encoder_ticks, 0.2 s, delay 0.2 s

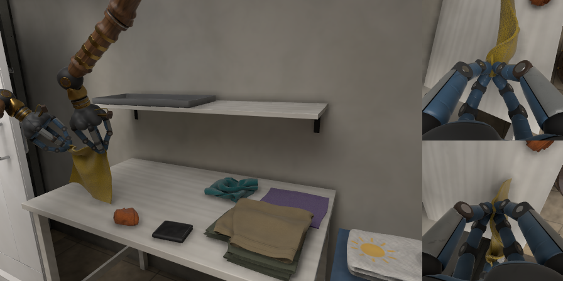R joints 6 102 -130 112 65 -56 -24, 585 55 253, 31 -1 -95, -74 63 -24, 1, tips 0 -12 180, 14 1 181, 2 9 182, -13 -5 181. L joints 23 -4 1 123 44 -101 43, 566 245 246, 43 -55 -72, -67 -72 15, 6, tips 0 11 179, 12 -2 179, 2 -14 181, -15 -2 177. Torso joints 544. Base. Camera -153 -836 545, 85 46 -25, 47 -88 -3
2118,3204,574,3324,2786,1415,1772,1,0,-12,180,14,1,181,2,9,182,-13,-5,181,2310,2006,2055,3450,2544,896,2535,6,0,11,179,12,-2,179,2,-14,181,-15,-2,177,544,0,0,2048

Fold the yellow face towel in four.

2132,3178,592,3318,2790,1388,1705,0,0,7,169,-13,0,163,0,-20,164,15,0,163,2329,1983,2071,3429,2610,895,2555,0,0,-5,169,-13,0,163,0,13,163,5,0,165,542,0,0,2048
